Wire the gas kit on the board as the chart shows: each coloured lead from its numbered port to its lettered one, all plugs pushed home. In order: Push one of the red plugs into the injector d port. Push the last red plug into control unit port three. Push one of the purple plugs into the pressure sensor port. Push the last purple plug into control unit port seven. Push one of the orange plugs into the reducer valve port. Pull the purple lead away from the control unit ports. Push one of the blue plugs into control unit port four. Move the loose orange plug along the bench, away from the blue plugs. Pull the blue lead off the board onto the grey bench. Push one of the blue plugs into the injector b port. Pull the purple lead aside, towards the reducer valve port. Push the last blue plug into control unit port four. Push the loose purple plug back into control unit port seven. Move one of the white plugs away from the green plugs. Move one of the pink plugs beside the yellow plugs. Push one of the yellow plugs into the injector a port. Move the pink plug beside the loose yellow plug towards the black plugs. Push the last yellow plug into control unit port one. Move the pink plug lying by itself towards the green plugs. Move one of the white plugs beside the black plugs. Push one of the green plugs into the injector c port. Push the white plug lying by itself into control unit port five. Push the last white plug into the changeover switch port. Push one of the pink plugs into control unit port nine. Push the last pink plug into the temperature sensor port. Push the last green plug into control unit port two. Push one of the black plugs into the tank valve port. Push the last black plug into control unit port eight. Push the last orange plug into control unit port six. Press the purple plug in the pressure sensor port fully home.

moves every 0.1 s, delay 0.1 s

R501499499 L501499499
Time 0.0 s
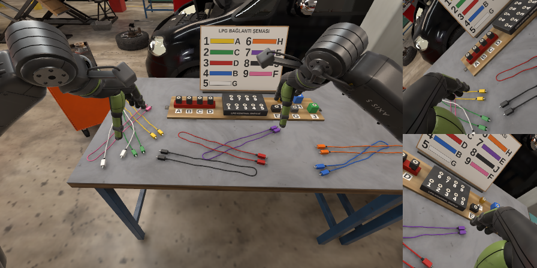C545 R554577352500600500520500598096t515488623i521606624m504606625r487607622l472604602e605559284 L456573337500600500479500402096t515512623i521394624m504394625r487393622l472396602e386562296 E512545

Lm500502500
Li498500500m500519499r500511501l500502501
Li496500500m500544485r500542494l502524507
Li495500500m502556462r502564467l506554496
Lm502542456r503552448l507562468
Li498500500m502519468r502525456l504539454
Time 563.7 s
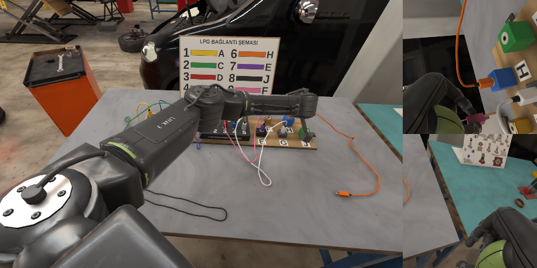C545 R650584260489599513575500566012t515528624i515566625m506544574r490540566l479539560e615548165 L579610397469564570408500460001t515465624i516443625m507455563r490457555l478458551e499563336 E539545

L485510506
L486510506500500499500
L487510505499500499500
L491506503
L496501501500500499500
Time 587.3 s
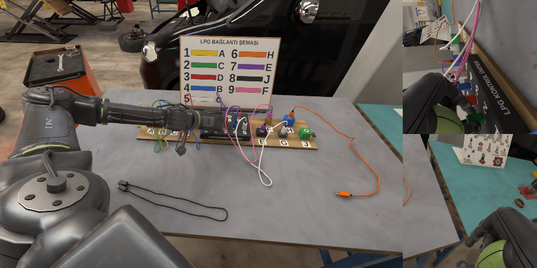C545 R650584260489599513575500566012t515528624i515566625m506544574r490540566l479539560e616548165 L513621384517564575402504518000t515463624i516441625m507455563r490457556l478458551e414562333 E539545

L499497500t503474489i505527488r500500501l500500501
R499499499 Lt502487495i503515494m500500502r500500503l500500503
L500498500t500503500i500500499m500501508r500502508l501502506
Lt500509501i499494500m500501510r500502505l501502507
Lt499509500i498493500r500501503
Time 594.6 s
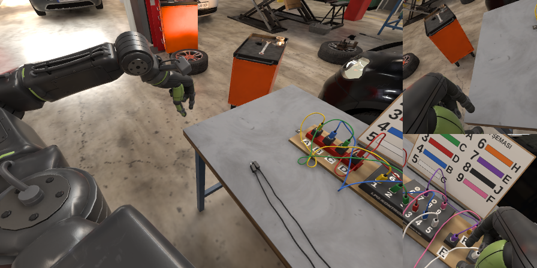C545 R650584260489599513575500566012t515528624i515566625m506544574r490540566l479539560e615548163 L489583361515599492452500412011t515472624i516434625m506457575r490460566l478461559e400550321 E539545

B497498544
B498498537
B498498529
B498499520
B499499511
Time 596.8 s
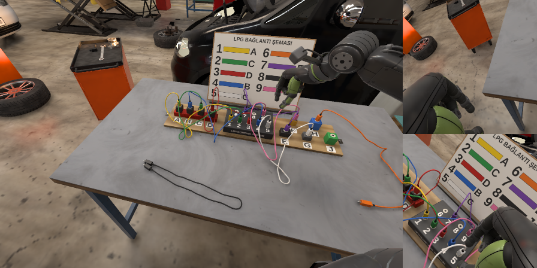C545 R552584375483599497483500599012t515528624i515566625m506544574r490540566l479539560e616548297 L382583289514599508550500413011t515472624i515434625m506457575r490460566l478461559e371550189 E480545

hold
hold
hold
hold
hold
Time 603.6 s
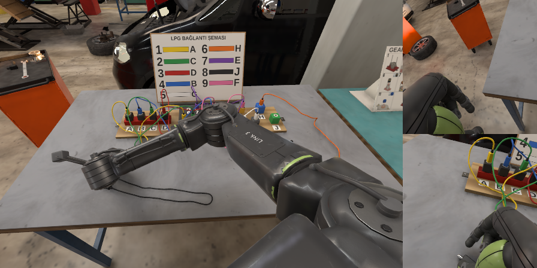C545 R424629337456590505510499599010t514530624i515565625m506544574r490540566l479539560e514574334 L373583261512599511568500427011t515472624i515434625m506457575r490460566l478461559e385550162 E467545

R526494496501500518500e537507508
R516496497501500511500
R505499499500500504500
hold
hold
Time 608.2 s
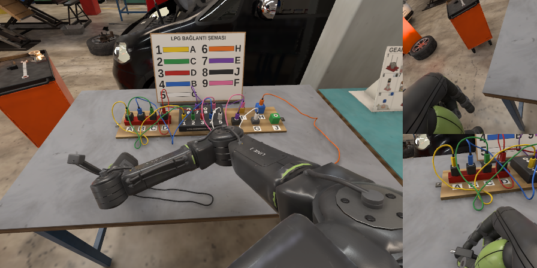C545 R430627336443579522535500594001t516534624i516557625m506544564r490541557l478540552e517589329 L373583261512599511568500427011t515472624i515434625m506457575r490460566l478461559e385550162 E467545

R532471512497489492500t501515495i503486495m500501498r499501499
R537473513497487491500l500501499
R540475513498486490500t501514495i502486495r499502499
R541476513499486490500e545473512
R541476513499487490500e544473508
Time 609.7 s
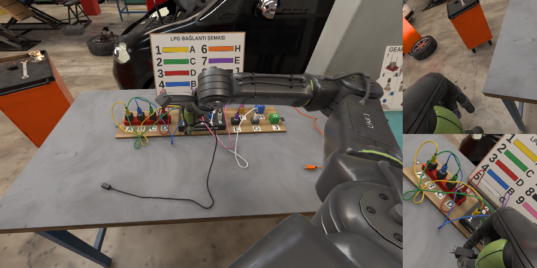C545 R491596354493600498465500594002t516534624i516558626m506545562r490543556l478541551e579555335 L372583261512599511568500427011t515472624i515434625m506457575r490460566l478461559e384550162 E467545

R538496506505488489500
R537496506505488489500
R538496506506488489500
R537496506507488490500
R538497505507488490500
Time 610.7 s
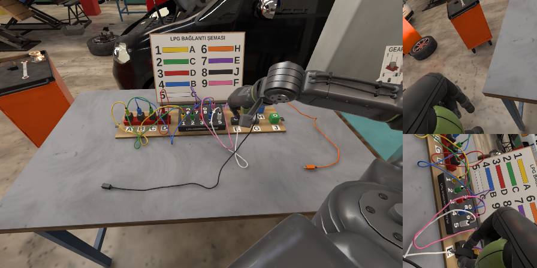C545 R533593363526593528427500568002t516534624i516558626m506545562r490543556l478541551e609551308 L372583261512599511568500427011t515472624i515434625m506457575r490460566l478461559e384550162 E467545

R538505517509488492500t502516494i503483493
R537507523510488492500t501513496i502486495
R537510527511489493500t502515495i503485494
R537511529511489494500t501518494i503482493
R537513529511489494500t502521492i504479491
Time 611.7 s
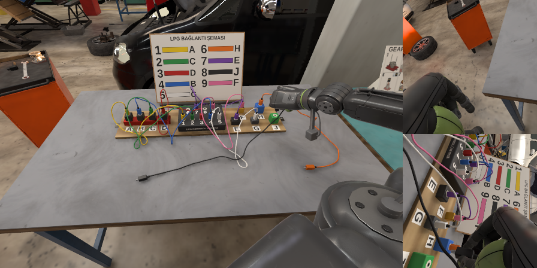C545 R572603390524568569406500533002t516535624i516558625m506545562r490543556l478541551e618546288 L372583261512599511568500427011t515472624i515434625m506457575r490460566l478461559e384550162 E467545

R513510516i503485495
R507514516502499499500
R504516516
R504517515
R505517515
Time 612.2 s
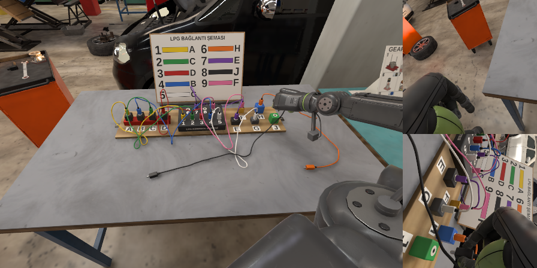C545 R577610399522564574404500529002t515534624i517558626m506545562r490543556l478541551e616547293 L372583261512599511568500427011t515472624i515434625m506457575r490460566l478461559e384550162 E467545

R504516514
R502509508
hold
hold
R500499499
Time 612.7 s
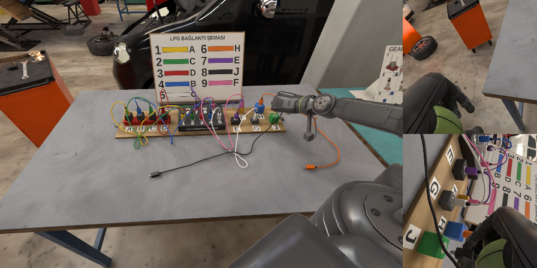C545 R579615403522564574404500529002t515534624i517557626m506545562r490543556l478541551e614553298 L372583261512599511568500427011t515472624i515434625m506457575r490460566l478461559e384550162 E467545

hold
R500499500
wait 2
R499499500
R498499499
hold
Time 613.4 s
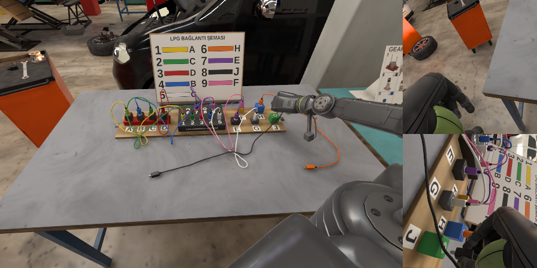C545 R579615403523564574404500529002t515534624i517557626m506545562r490543556l478541551e614553298 L372583261512599511568500427011t515472624i515434625m506457575r490460566l478461559e384550162 E467545

hold
hold
R501503500501500503500
R500507500502500505500
R498506500501500504500
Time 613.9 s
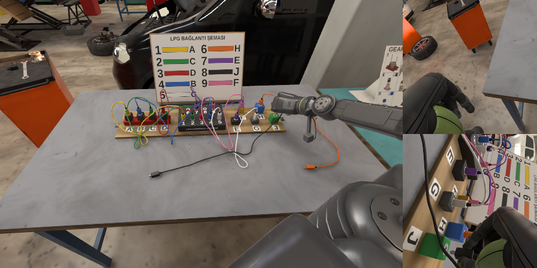C545 R579617403521564574404497529002t515534624i517557626m506545562r490543556l478541551e615554297 L372583261512599511568500427011t515472624i515434625m506457575r490460566l478461559e384550162 E467545

R498504499
R499504499
R500503500
hold
R500501499500500500500
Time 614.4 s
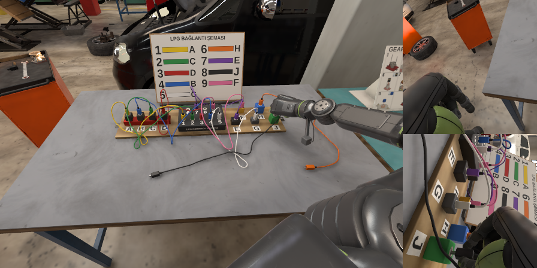C545 R578619403519564575405494529002t515534624i517558626m506545562r490543556l478541551e615558297 L372583261512599511568500427011t515472624i515434625m506457575r490460566l478461559e384550162 E467545

Rt502518494i502482493
Rt503521493i503479491m500500501
Rt503525490i504475488
R501501500t504528488i506472486
R502503500t504531486i506469484
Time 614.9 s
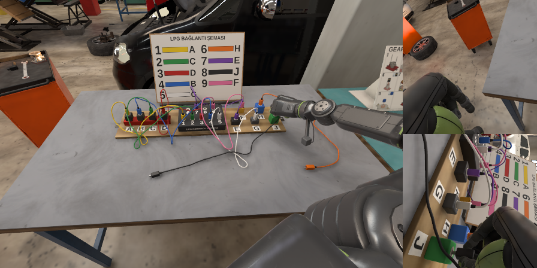C545 R578619403519564575405494529002t514535624i516557626m506545563r490543556l478541551e615558297 L372583261512599511568500427011t515472624i515434625m506457575r490460566l478461559e384550162 E467545

R503504500
R503504500
hold
hold
R503505499
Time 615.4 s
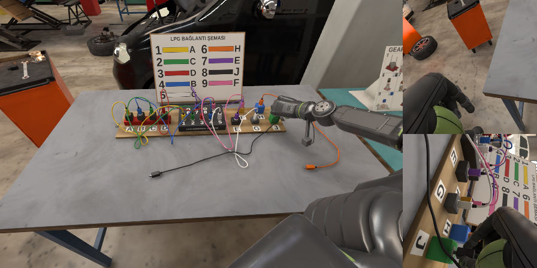C545 R579620403519563575404494529001t514536624i516558626m506545563r490543556l478541551e615560297 L372583261512599511568500427011t515472624i515434625m506457575r490460566l478461559e384550162 E467545

R504506499
R505506499
R505506499
hold
hold
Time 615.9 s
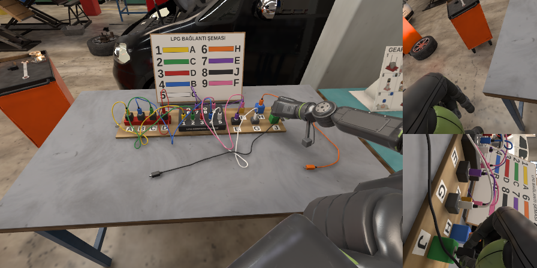C545 R579620403518563575404494529001t514536624i516558626m506545563r490543556l478541551e615561297 L372583261512599511568500427011t515472624i515434625m506457575r490460566l478461559e384550162 E467545

R506508499
R507509499
R506510499
R506510500
R506509500
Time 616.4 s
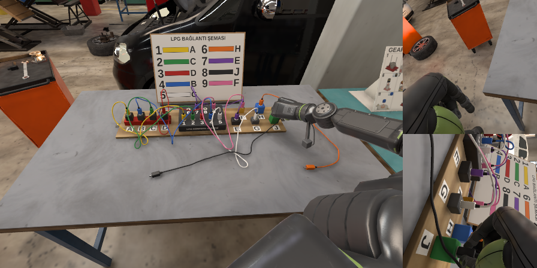C545 R580622403518563576404494528000t514537624i516559626m506545563r490543556l478541551e615562296 L372583261512599511568500427011t515472624i515434625m506457575r490460566l478461559e384550162 E467545

hold
hold
R503503500
R500500500
R499499500
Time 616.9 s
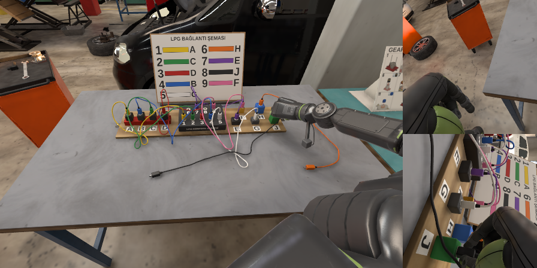C545 R579621403519563575404494529000t514537624i516559626m506545563r490543556l478541551e615562296 L372583261512599511568500427011t515472624i515434625m506457575r490460566l478461559e384550162 E467545

R500498500
R500498499
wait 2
Rt504529487
Rt503521491i504476489m500500502r500499502l500499501
R501499500t501505498i501493497m500499503r500498506l501498505
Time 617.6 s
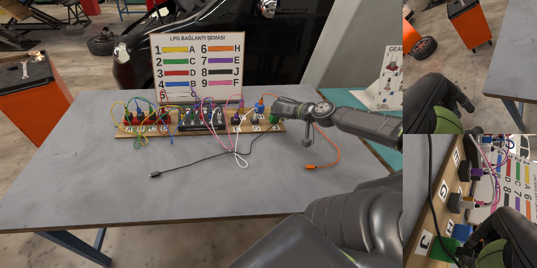C545 R579621403519564575404494529001t515536624i516559626m506545563r490543556l478541551e615560296 L372583261512599511568500427011t515472624i515434625m506457575r490460566l478461559e384550162 E467545

Rt500493500i499505499m500499509r500499506l501497506
Rt500492500i499507499m500499508r500498508l501499507
Rt500492501i499507500
Rt500495501m500499503
Rt500499500i500501500m500500502
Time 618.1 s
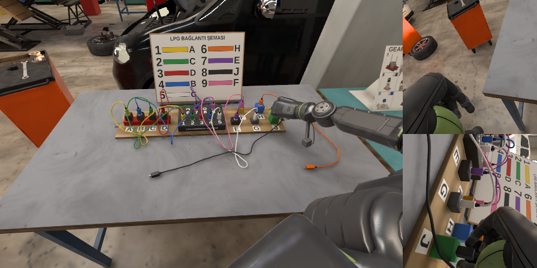C545 R579621403519564575405494529012t515528624i515566625m507544572r490540565l479539559e615560297 L372583261512599511568500427011t515472624i515434625m506457575r490460566l478461559e384550162 E467545

Ri500499500
Rt500501500
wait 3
R498496495
R497491490
R496485483
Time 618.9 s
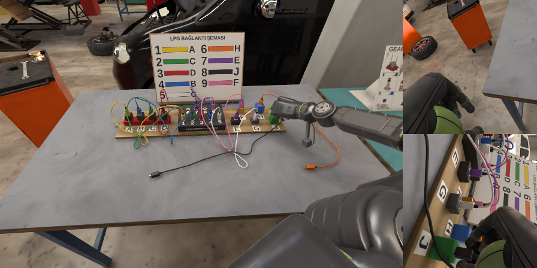C545 R579620402519564575404494529011t515529624i515566625m507544574r490540566l479539559e615559296 L372583261512599511568500427011t515472624i515434625m506457575r490460566l478461559e384550162 E467545

R494480479
R493476477
R494475477
R494475480
R495476484
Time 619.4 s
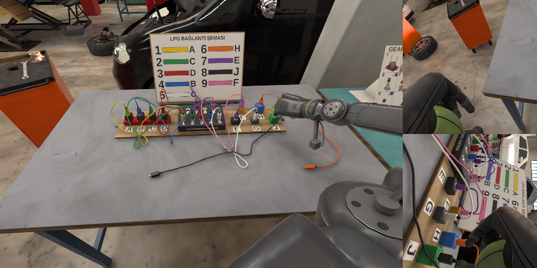C545 R576609390519563575405494529011t515528624i515566625m507544574r490540566l479539559e618546289 L372583261512599511568500427011t515472624i515434625m506457575r490460566l478461559e384550162 E467545

R497484491
R498493497
hold
hold
R500500500
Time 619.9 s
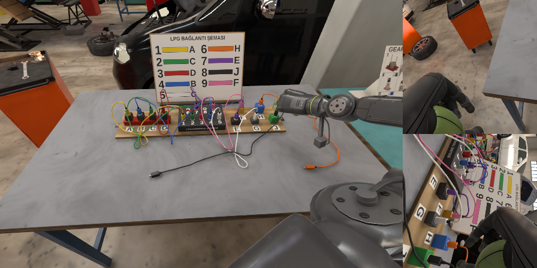C545 R575603387519564575405495529011t515528624i515566625m507544574r490540566l479539559e617537286 L372583261512599511568500427011t515472624i515434625m506457575r490460566l478461559e384550162 E467545

hold
hold
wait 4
Re502507498
Re504512495
R496499498498501501500e504513495 Le500501500
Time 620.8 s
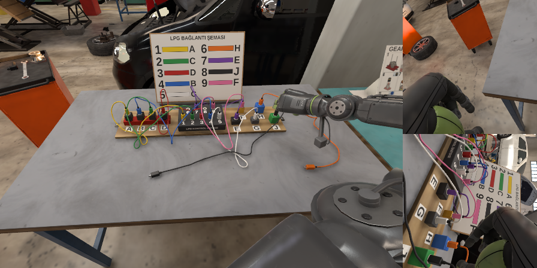C545 R575603387519564575404495529011t515528624i515566625m507544574r490540566l479539559e618537285 L372583261512599511568500427011t515472624i515434625m506457575r490460566l478461559e384550162 E467545

R492499497496502501500e504515496
R487500496494504502500
R476501492490507503500
R466502487486509504500
R461501485485510506500
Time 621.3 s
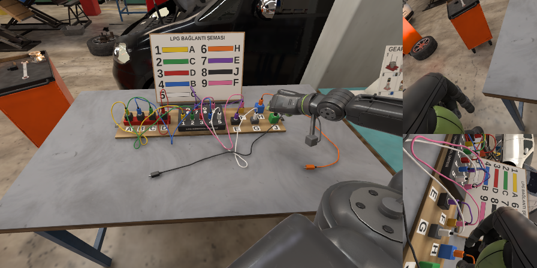C545 R567604383522573565407495537011t515528624i515565625m507544574r490540566l479539559e619546285 L372583261512599511568500427011t515472624i515434625m506457575r490460566l478461559e384550162 E467545

R459501485485509507500
R459502485485509507500
R460503484486509507500
R460503484486509508500
R460503484486509509500
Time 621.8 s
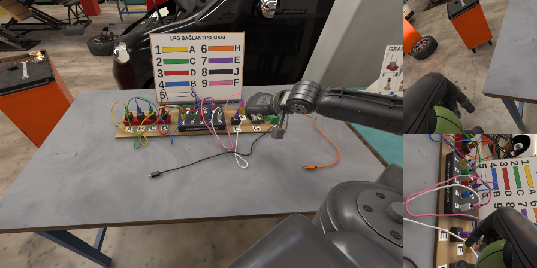C545 R545606374520590538416496554011t515528624i515565625m507544574r490540566l479539559e615550296 L372583261512599511568500427011t515472624i515434625m506457575r490460566l478461559e384550162 E467545

R460503484486509509500
R461503484487509509500
R461503484488509510500
R461504484488509510500
R461504484488509511500
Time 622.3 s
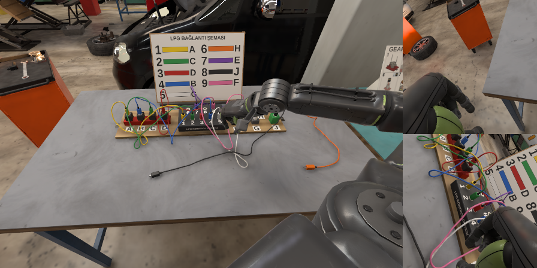C545 R523609364508599512427497568011t515528624i515565625m507544574r490540566l479539559e607552310 L372583261512599511568500427011t515472624i515434625m506457575r490460566l478461559e384550162 E467545

R462504484488509511500
R462504484489509512500e483502520
R462504483489509512500e483502518
R462503483490508513500e482502517
R462504483490508513500e481506516
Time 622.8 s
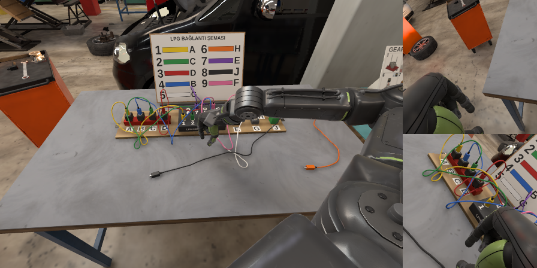C545 R501611354487599491440499580011t515528624i515565625m507544574r490540566l479539559e598554321 L372583261512599511568500427011t515472624i515434625m506457575r490460566l478461559e384550162 E467545

R463504483491509513500
R463505482492509514500
R463505482492509514500
R465505484492509514500
R473509487493509515500
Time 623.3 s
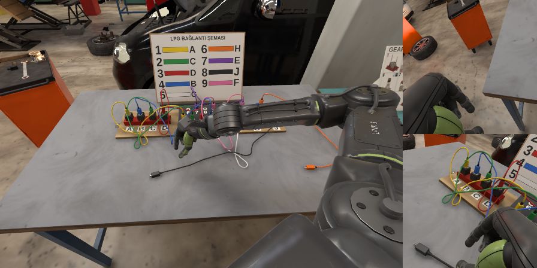C545 R479614345461590480454500589011t515528624i515565625m507544574r490540566l479539559e587560330 L372583261512599511568500427011t515472624i515434625m506457575r490460566l478461559e384550162 E467545

R480514490494509515500
R489521494495507512500
R496525497497505508500e498517497
R499522498499502504500e498512498
R499515499e498509499
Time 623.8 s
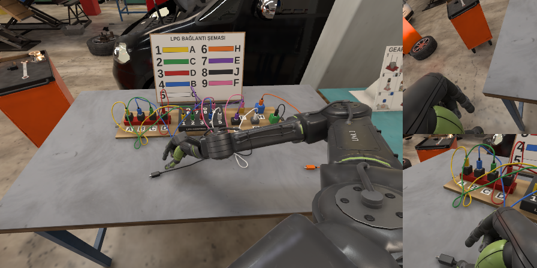C545 R471624341441577478466500594011t515528624i515565625m507544574r490540566l479539559e583570331 L372583261512599511568500427011t515472624i515434625m506457575r490460566l478461559e384550162 E467545

Re499504500
hold
R501499499
hold
hold
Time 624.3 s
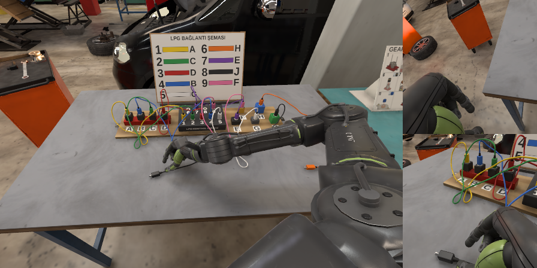C545 R470627341440577478466500594011t515528624i515565625m507544574r490540566l479539559e582572330 L372583261512599511568500427011t515472624i515434625m506457575r490460566l478461559e384550162 E467545

hold
hold
R501499500
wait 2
R496503498
R491507496
R488510495
R488510496500501501500
R490509496
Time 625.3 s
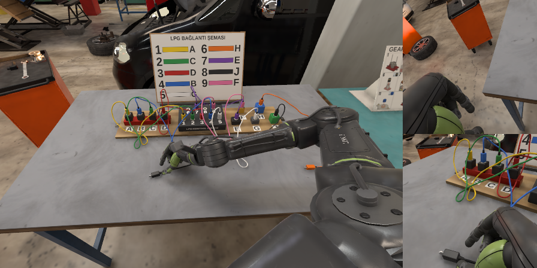C545 R467630339440577478465500594011t515528624i515565625m507544574r490540566l479539559e579575331 L372583261512599511568500427011t515472624i515434625m506457575r490460566l478461559e384550162 E467545

R492508496
R494508497
R495507498
R497505498
R498504498
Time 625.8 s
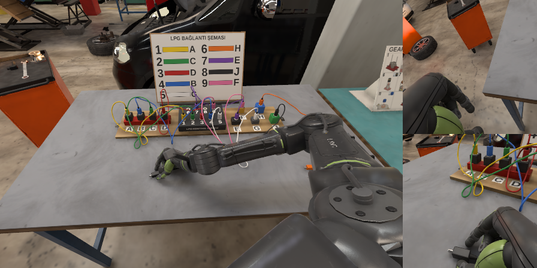C545 R462634338439577479466499594011t515528624i515565625m507544574r490540566l479539559e574580332 L372583261512599511568500427011t515472624i515434625m506457575r490460566l478461559e384550162 E467545

Rt499504500i500495500
R499504499
Ri500495500
Rt499505500i501494500
Ri501494500
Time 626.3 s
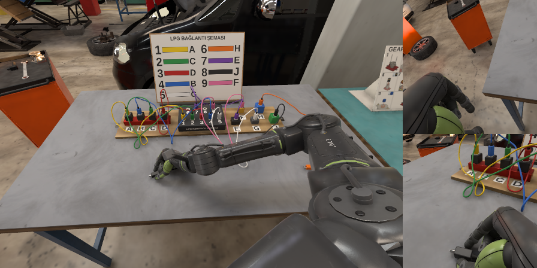C545 R462634338439577479466499594007t516531624i515562626m507544574r490540566l479539559e573581332 L372583261512599511568500427011t515472624i515434625m506457575r490460566l478461559e384550162 E467545

Rt499505500i501494500
Rt499502499i500498499
Rt500513496i502487495m500500499r500501499l500500499
Rt501524490i504477489m500500497r500500497l500500497
Rt502533486i506471485l501500497
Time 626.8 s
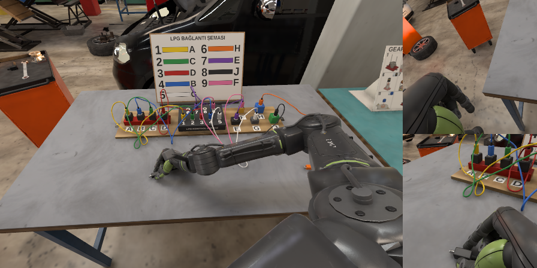C545 R462634338439577478466500594004t517532625i516557626m507544574r490540565l479539559e573581332 L372583261512599511568500427011t515472624i515434625m506457575r490460566l478461559e384550162 E467545

Rm500500497r500500497
Rt502531487m500500497r500500497l501501498
Rm500500497l501501498
Rm500500497r500500497l500500498
Rm500500497r500501497l500500498
R500502501500500499500
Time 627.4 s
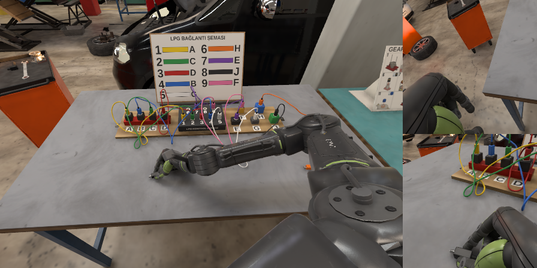C545 R462634338439576478466500594002t517533624i516556625m507544568r490540560l479540554e573581332 L372583261512599511568500427011t515472624i515434625m506457575r490460566l478461559e384550162 E467545

R501493501500500498500m500500497r500501498l500501498
R502483502501500497500e500487505
R505472505502500496500t501527488i505475488m500500497r500501498l500501498e501479507
R509466507503500493500t500519493i503482493e502475507
R513463511504501490500t500514495i502487495m500501498l500501499e503471507
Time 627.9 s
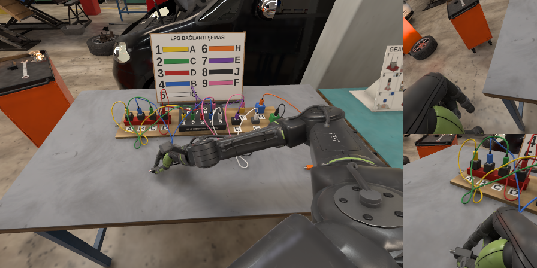C545 R463626339444580480466500594001t516534624i516556625m507544564r490541557l478541551e574575333 L372583261512599511568500427011t515472624i515434625m506457575r490460566l478461559e384550162 E467545

R516462516505501487500t501515495i503485494r500501499
R519463519505501485500t501518493i503481492
R521463521505501484500t502521492i504478491r500501499
R521465522505501483500t503524490i505476489
R520467523506501483500t503527489i505473487
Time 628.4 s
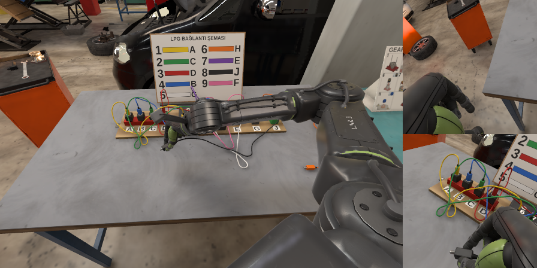C545 R473608349466593489468500595002t515534624i516557626m507545563r490542556l478542551e575561336 L372584261512599511568500427011t515472624i515434625m506457575r490460566l478461559e384550162 E467545

R519469524506501483500t503530487i506471485
R518474526505501483500
R515480528505501483500t503527489i505474487
R514485530506501483500t502519493i503481492r499501500e485485505
R513488531506501483500e484487505
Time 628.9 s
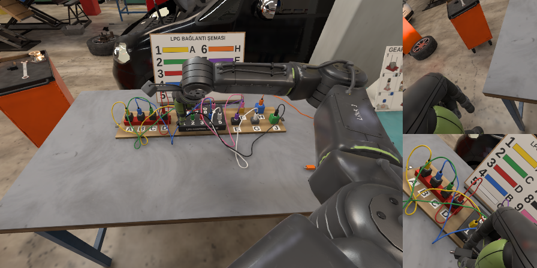C545 R484594364497600499470500595002t515534624i516557625m507545563r490543555l478542551e571551339 L372583261512599511568500427011t515472624i515434625m506457575r490460566l478461559e384550162 E467545

R512490532506501483500t503523491i504478490e482489505
R512492532505501483500t503526489i505475488e480490505
R512492532505501483500t504528488i506472486
R511492532506500483500t504530487i505471485
R511493532506500483500
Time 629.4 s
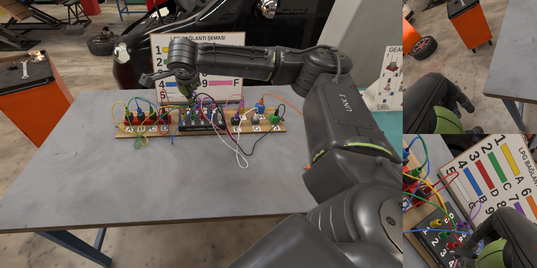C545 R491590382529595508471501596002t516534624i516557625m507545563r489543556l478542551e561545341 L372583261512599511568500427011t515472624i515434625m506457575r490460566l478461559e384550161 E467545

R512494534506501483500
R511498536506501484500
R509503539505500484500
R508507542505500484500
R507513542505500485500e469504501
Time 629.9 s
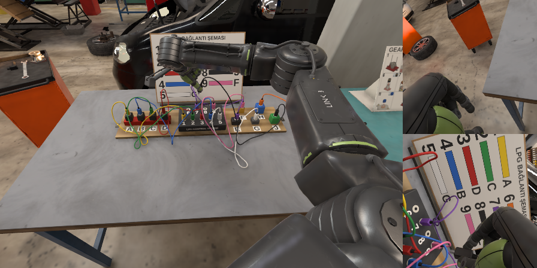C545 R498588403558580516472501596002t516534624i516557625m507545563r489543556l478542551e549543343 L372583261512599511568500427011t515472624i515434625m506457575r490460566l478461559e384550161 E467545

R507518539505500486500e469510500
R506524531505499489500e474517500
R505531523503499492500e477520499
R504535514502499496500
R503534506502499498500
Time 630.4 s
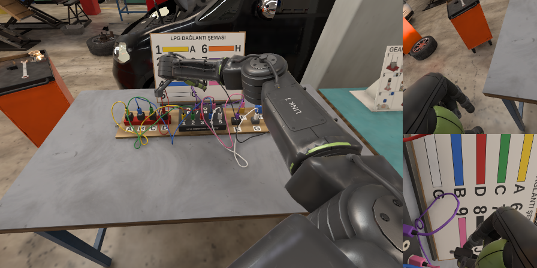C545 R501600420574565520473501596002t516534624i516557625m507545563r489543556l478542551e534549343 L372583261512599511568500427011t515472624i515434625m506457575r490460566l478461559e385550161 E467545

R503526500t504526489i505474487
R503515497t503519493i503482492
R503510495t502513496i502487495
R502509494499500500500
R502509494t500515495i503485494
